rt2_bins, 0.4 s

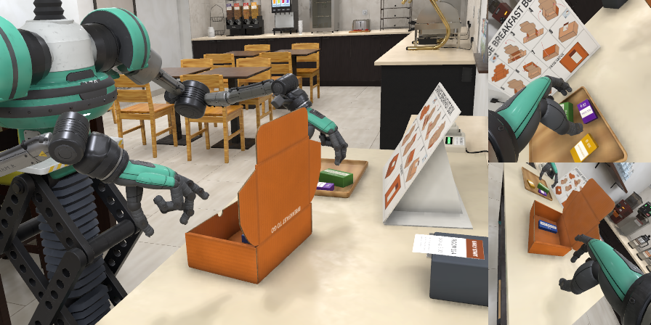R 448 -243 153, 9 15 -98, 57 80 17, 73, tips 15 17 124, 25 132 108, 6 77 126, -10 40 66, -22 39 59. L 530 378 97, 1 1 -100, -100 0 -1, 74, tips 15 -2 124, 24 -91 125, 7 -91 125, -10 -40 66, -22 -39 59. Base. Camera 943 -921 495, -43 86 -28, 90 43 -5

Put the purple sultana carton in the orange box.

0 128 128 128 128 128 128 62 128 128 128 128 128 128 128 128 128 128 128 128 128 128 128 127 129 110 128 128 128 81 129 122 128 128 131 128 128 131 128 128 128 128 129 127 127 128 128 128
